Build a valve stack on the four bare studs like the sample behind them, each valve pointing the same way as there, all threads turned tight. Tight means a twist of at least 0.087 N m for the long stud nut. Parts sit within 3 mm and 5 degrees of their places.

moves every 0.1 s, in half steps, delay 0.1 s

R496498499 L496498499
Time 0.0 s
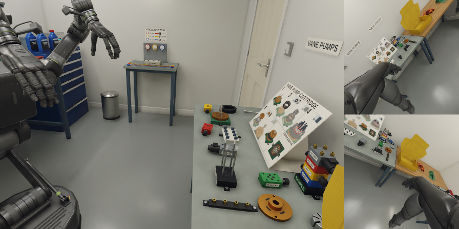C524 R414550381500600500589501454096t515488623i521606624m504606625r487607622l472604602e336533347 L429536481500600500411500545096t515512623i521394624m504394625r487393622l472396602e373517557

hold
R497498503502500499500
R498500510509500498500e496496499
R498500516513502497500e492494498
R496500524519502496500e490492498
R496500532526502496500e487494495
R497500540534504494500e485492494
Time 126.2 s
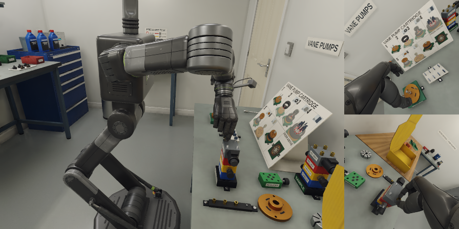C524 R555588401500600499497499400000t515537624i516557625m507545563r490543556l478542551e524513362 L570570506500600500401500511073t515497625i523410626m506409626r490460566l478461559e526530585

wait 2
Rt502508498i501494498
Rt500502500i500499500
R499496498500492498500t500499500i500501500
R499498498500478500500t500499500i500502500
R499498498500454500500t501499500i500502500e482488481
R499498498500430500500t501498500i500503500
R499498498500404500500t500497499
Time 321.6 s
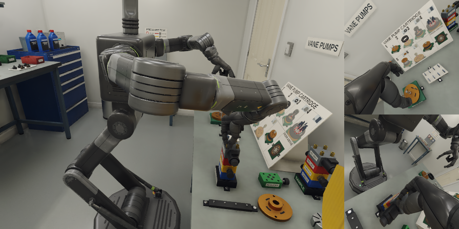C524 R554589391500600500471500596000t516537624i516556625m507545563r490542556l478542551e496526338 L570570505500600500401500511073t515497625i523410626m506409626r490460566l478461559e526529585

R500498500500524500500
R500498500500524500500
R498498501500524500500
R498498501500524500500
R498498500500524500500
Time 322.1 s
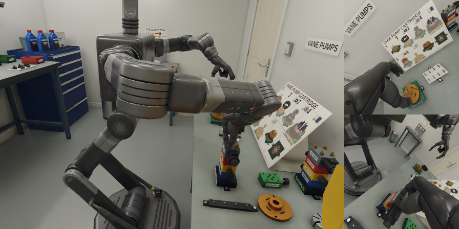C524 R554589391500600500491500600000t515537624i516556625m507545563r490542556l478542551e492527336 L570569505500600500401500511073t515497625i523410626m506409626r490460566l478461559e526529585

R500498500500524500500
R498498501500524500500e481494493 Le500498500
R498498501500524500500
R498496501500524498500
R500498500500524498500
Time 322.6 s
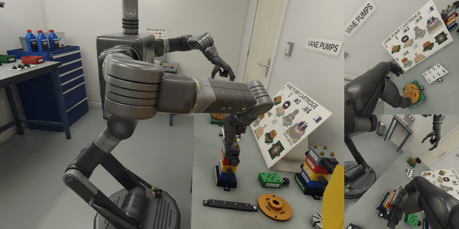C524 R554589391500600500511500599000t515537624i516556625m507545563r490542556l478542551e487526334 L570569505500600500401500511073t515497625i523410626m506409626r490460566l478461559e526529585

R500498500500522500500
R500498502500524500500
R498498501498524500500
R498498500500524500500
R500498500500524500500
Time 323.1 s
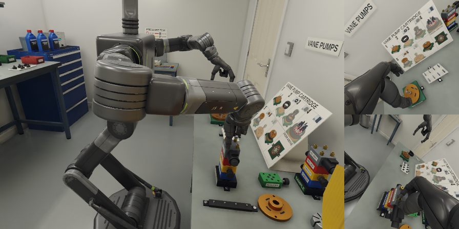C524 R554589391500600500530500595000t515537624i516556625m507545563r490542556l478542551e482527333 L570569505500600500401500511073t515497625i523410626m506409626r490460566l478461559e526529585

R500498500500524500500
R500496502498524500500
R500498500500524500500
R498498500500524500500
R500498500500524498500
